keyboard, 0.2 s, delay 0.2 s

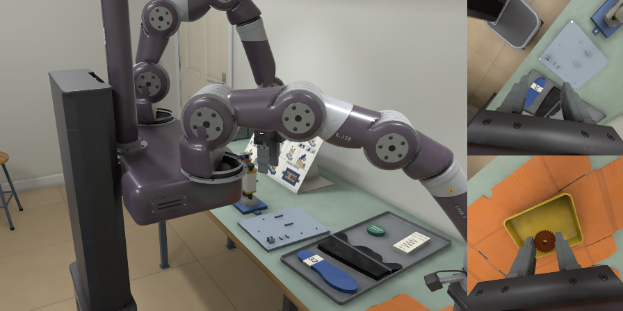R 469 654 681, -1 100 1, -15 -1 99, 34. L 102 471 1142, 1 100 -1, 52 1 85, 55. Base. Camera 742, 0 36 93, 100 -1 0

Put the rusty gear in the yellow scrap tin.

R> f16 x34
